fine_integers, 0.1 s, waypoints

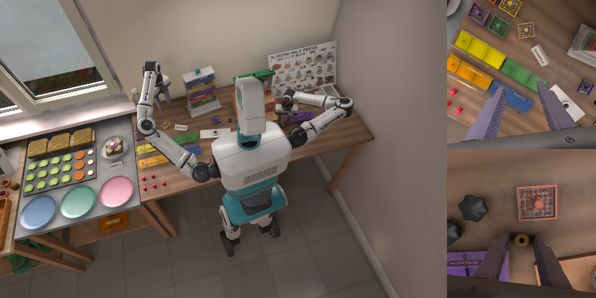R 353 -379 15, 0 0 -100, 42 91 0, 42. L 538 293 308, 0 0 -100, 56 -83 0, 53. Base. Camera -533 294 1391, 52 -15 -84, -36 -93 -5
35274,-37941,1533,6833,30658,52,4174,53841,29307,30781,-30009,-9228,-37,5274,0,0,0

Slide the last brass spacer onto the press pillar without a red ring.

35318,-37916,1430,7071,30631,-5,4174,53882,29313,30786,-30048,-9230,39,5274,-6,4,-1
